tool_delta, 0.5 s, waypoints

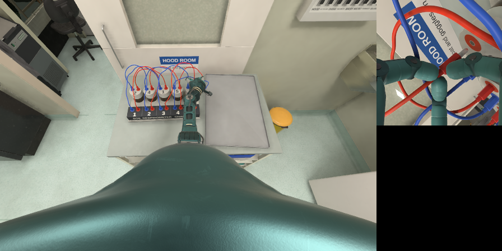R 36 675 666, -14 48 87, -84 40 -36, 9, tips 0 -10 136, 15 9 134, -9 5 136. Base. Head 0 63. Camera 1683, 0 89 45, 100 0 0

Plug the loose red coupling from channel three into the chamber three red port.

R510505506500500500491t500502499i500500500m504498497 B500500500 E501500
